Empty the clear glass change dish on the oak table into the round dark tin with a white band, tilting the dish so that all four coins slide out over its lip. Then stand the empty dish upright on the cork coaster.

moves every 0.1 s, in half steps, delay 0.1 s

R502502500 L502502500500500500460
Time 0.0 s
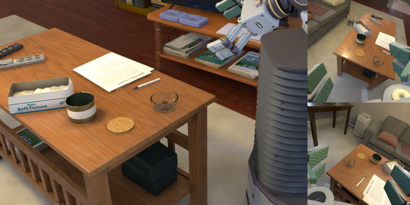C532 R528594644465543417408498538112e614646704 L532596472430554547525457587112e621651422

L502506508500500500460
L499516523498500498460
L495524536497500497460
L494530546497500497464
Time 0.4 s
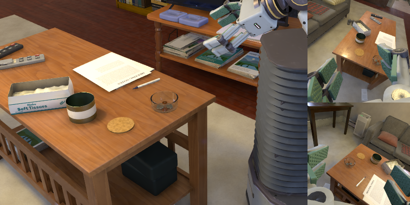C532 R528594644465543417408498538112e614646704 L531598475430555546524457587070e621651422

L492540559495500497500
L491550573493500495500
L489554580493498495500
L489554580495498495500
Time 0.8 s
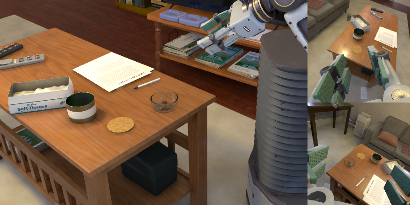C532 R528594644465543417408498538112e614646704 L529607489432559544522460589045e621648420

L489552574495500495500
L491546561495500495500e483444485
L493540555495500495500e465472499
L493538553495500495500e450496513
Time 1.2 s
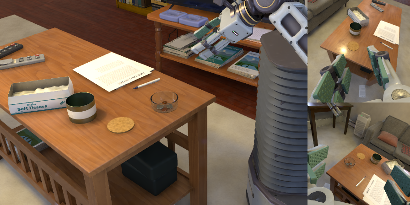C532 R528594644465543417408498538112e614646704 L526617504434564540520463591045e619637417

L489540555495500495500e438512524
L490542557495500495500
L489546564495500495500
L487554574492500493500
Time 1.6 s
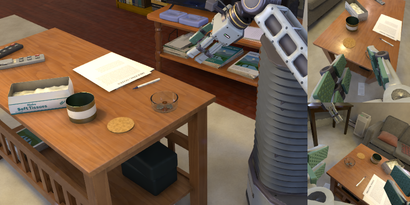C532 R528594644465543417408498538112e614646704 L523626516437568537518466592045e607639421

L487558581492498493500
L486562585490498492500
L485564583490498492500
R504500499 L485564581490498490500
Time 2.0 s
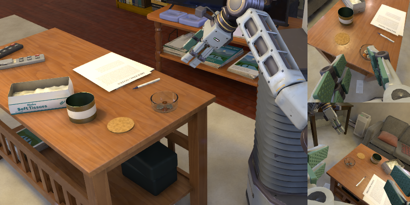C532 R528594644465543417408498538112e614646704 L519638534441574532515472595045e590647434

L484564577490500490500
L482568579488500490500
L481570576487498488500
L481570574487498486500
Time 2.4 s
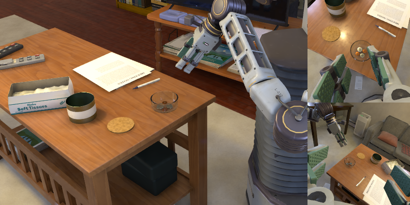C532 R528594645465543417408498538112e614646704 L515652551446581524513479597045e577652451

L480574570485498487500
L479576564483498485500
L477576556482498483500
L480568539482496483500e471490566
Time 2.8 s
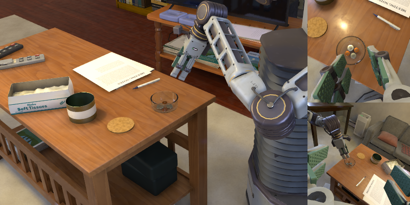C532 R528594645465543417408498538112e614646704 L510668566456589513509490599045e568655468

L484554522484498485500e478486548
L490534508490498490500e486490530
L496520501494498493500
hold
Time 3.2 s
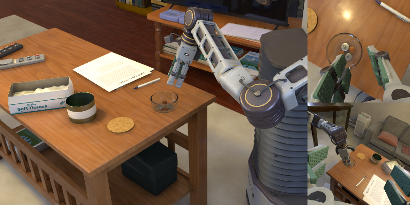C532 R528594645465543417408498538112e614646704 L507677571465593503507500600045e563653479

hold
hold
hold
hold
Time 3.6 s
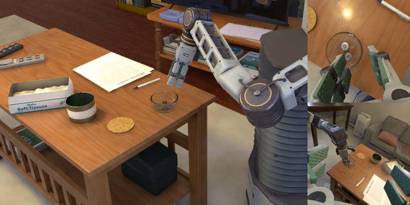C532 R528594645465543417408498538112e614646704 L507678571465594502507500600045e563653480

L502502498
hold
L502502498
hold
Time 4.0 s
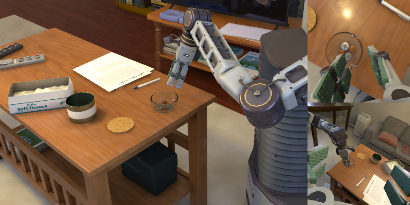C532 R528594645465543417408498538112e614646704 L507678571465594502507500600045e563653479

hold
L492504502
L481512506
L471530508
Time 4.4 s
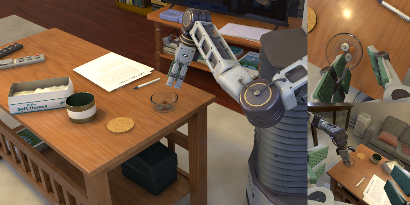C532 R528594644465543417408498538112e614646704 L505678571465594502506500600045e563653480

L465548508500502500500
L471554506
L478550503
L487538499
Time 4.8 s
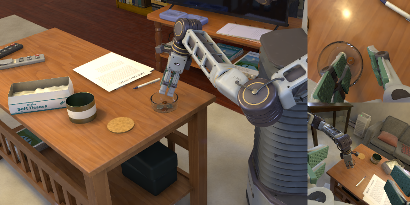C532 R528594645465543417408498538112e614646704 L499688573466594502507500600045e563654483

L493526497500500502500
L498514498
L500506500
hold
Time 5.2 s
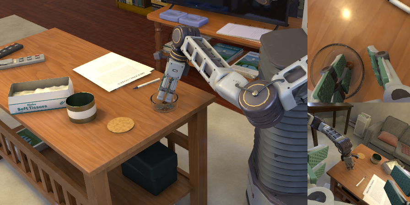C532 R528594645465543417408498538112e614646704 L497693573465594502507500600045e563655483

hold
L502500498500500500460
L502500498500500500460
L500500498500500500460
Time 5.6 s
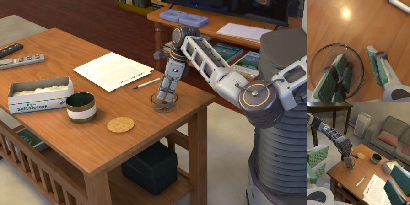C532 R528594645465543417408498538112e614646704 L497693573465594502507500600035e563656483

L500500500500500502473
hold
hold
L502500498
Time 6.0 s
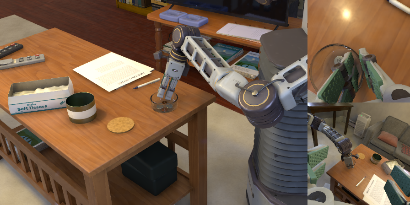C532 R528594645465543417408498538112e614646704 L497693573465594502507500600014e563655483

L502492498
L500482498502498500500
L498462498
L492446500500498500500
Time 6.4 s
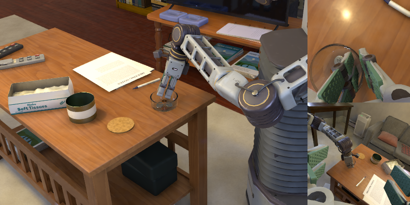C532 R528594645465543417408498538112e614646704 L497690573465594503506499600014e563655483

L478428501504490501500
L463418500512482499500
L448418497520478500500
L438428495525478503500
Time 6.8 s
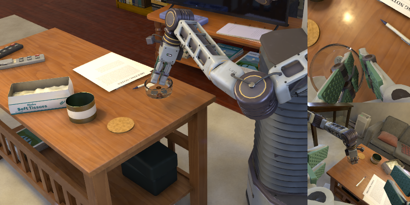C532 R528594645465543417408498538112e614646704 L491675573465594506498493600014e560650485

L431440492529480504500
L429450493529480504500
L425456494530482506500
L425462494530482508500
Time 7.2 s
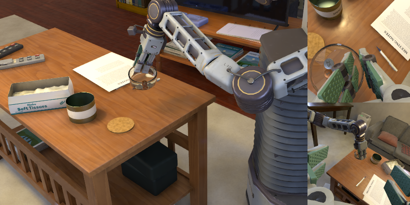C532 R528594644465543417408498538112e614646704 L476663572462590520483472595014e558646486

L424470490531482510500e499500513
L420474491531484510500
L418480491529484512500
L418482491529484512500
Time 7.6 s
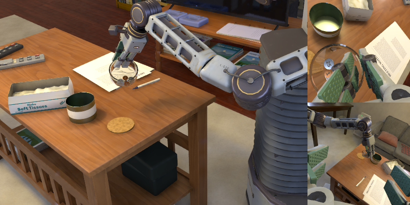C532 R528594644465543417408498538112e614645704 L458657571454582534474451583014e558645489

L420486489531486512500
L418488489532486514500
L418492489530484516500
L418492491530486516500
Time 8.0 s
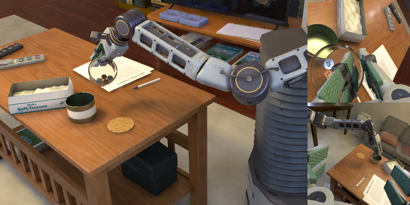C532 R528594644465543417408498538112e614646704 L440654569443568546471431567014e557644492

L420494491528488516500
L426498489526488515500
L437500491523488513500
L451500492519490510500
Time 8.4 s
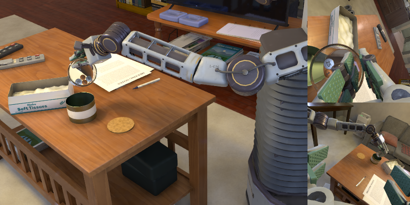C532 R528594645465543417408498538112e614646704 L423654567433552553474417549014e555641499

L468500493512492510500
L480498494508496507500
L491500498503498503500
hold
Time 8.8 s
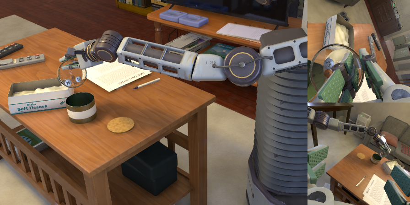C532 R528594645465543417408498538112e614646704 L416654566428544554476412540014e554637504

hold
hold
hold
hold
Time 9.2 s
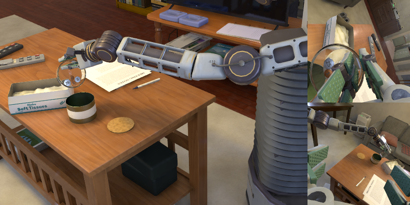C532 R528594645465543417408498538112e614646704 L416654566428544553476412541014e554637505

L506498499
L508496498
hold
hold
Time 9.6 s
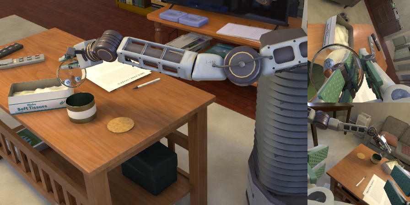C532 R528594645465543417408498538112e614646704 L417653566428544553476412541014e554637505

hold
L505500495505500503500
L507500492509500504500
L510504488514498507500
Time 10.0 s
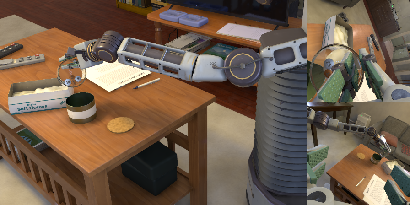C532 R528594645465543417408498538112e614646704 L417654566427542554477411539014e554638504

L512504489519498512500
L514514487526498515500
L515518483529498518500
L517518482529498518500
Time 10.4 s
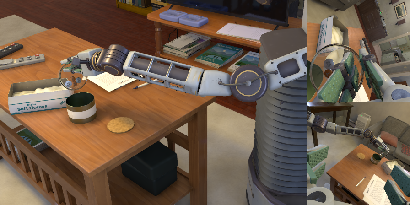C532 R528594645465543417408498538112e614646704 L418656564424527558485404525014e558648500

L516516480528498516500
L512512481526498515500
L513510483523498513500
L511506483519498512500
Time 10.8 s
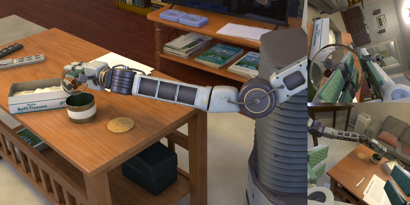C532 R528594644465543417408498538112e614646704 L421659560421506561496400505014e564660500

L511504483517500513500
L511502485519500512500
L511500485519500512500
L511500485517498511500
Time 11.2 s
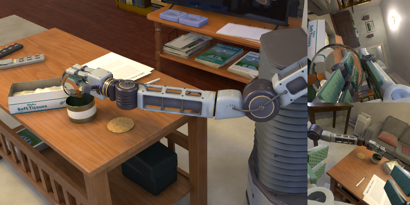C532 R528594645465543417408498538112e614646704 L423660556421489560506401490014e569666506

L512500487517500511500
L511504485519500512500
L510502488517500513500
L508502490514500509500
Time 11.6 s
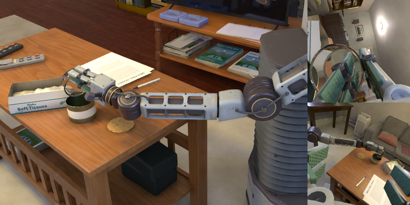C532 R528594645465543417408498538112e614646704 L425660554422476558514403479014e570667510

L507500492509500504500
L505500495505500503500
hold
hold
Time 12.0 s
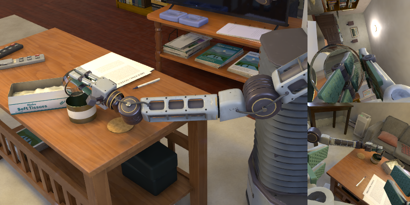C532 R528594645465543417408498538112e614646704 L426661553423470556517405473014e570667512

hold
hold
hold
L500498498
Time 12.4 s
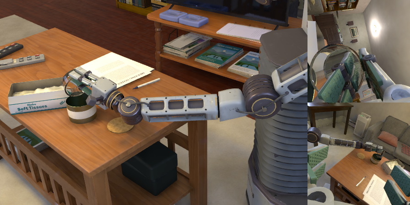C532 R528594645465543417408498538112e614646704 L426661553423470556517405473014e570667512

hold
hold
hold
hold
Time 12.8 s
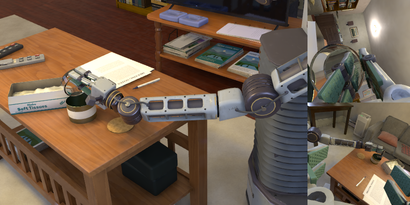C532 R528594645465543417408498538112e614646704 L425660553423470556517405474014e570666512

L505496497498500498500
L507492494493502495500
L513486493486504493500
L517480492481506490500
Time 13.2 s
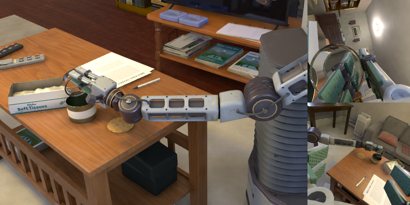C532 R528594645465543417408498538112e614646704 L426659552423477559513403479014e572669508

L523480491477506487500e505514436
L525480491477508487500
L527484490474508485500
L528486490472508485500
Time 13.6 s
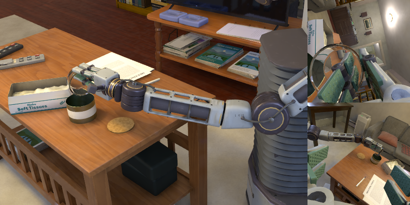C532 R528594644465543417408498538112e614646704 L430656551424494564503400494014e573671497

L530488489470508484500
L530492489470510484500
L530494489468510484500
L530500489468510484500
